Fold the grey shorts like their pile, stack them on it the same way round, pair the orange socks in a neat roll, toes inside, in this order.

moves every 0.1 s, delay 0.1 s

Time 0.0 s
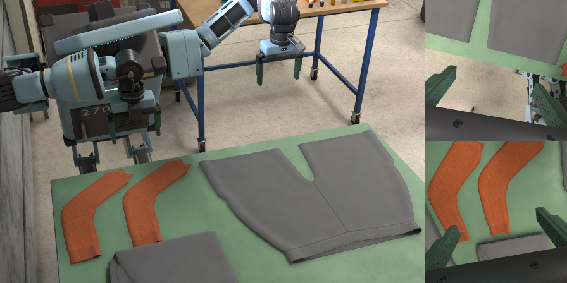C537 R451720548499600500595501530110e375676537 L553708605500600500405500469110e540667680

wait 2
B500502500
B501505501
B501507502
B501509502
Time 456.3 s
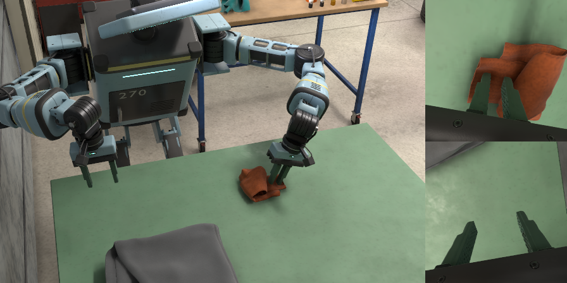C537 R431737522511599501402511485058e360701558 L550776566467594490410465474023e582713646

L498502500501500499505
L497502499500500498500
L498502499500499498505
L497502499501499498500
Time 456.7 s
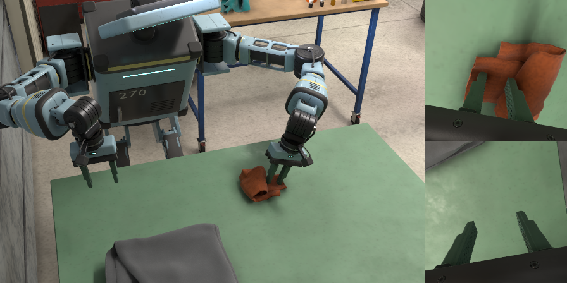C537 R431737522511599501402511485058e360701558 L549776566468594491409467474028e582713645

L497502500501499497505
L496502500501500497500
L497502499501500498506
L497501499501499498500
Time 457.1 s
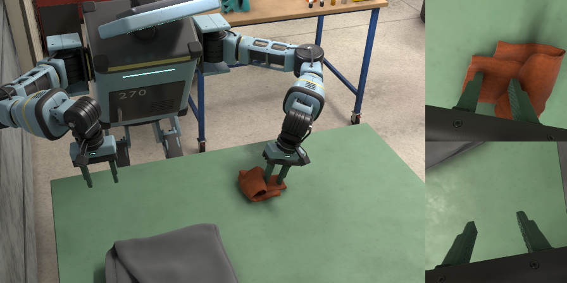C537 R431737522511599501402511485058e360701558 L548776565472596491408471472038e582712644

L497502499501499498506
L497502499501499498500
L497502499501499498506
L496502499501499498500
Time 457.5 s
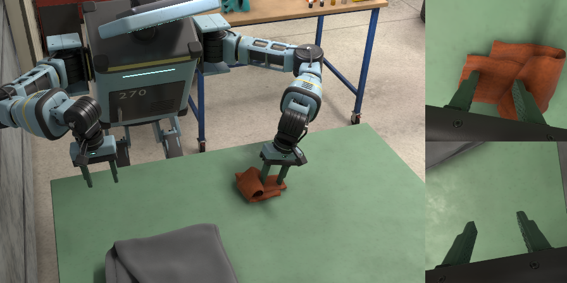C537 R431737522511599501402511485058e360701558 L547776565476597492408475471049e581711642

L496502499501499498506
L496501499501499499500
L497502499500499499506
L497502498500498498500
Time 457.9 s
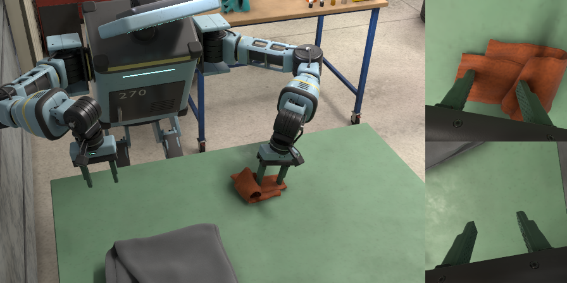C537 R431737522511599501402511485058e360701558 L545776564479597493407478469061e580711641

L497502499501498498506
L496501499
L497502498500499499505
L497501498500499499500
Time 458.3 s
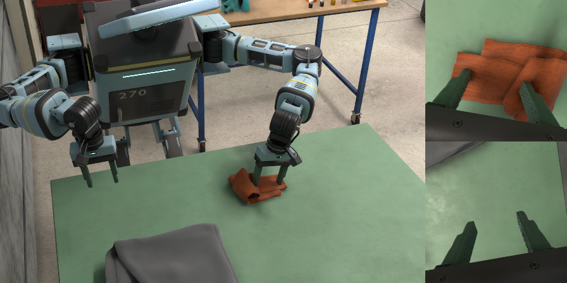C537 R431737522511599501402511485058e360701558 L544776564482598494408481467077e579710639

L497501499501499499505e498497496
L496501499e498496496
L497502498500498500506
L497501498500498499500
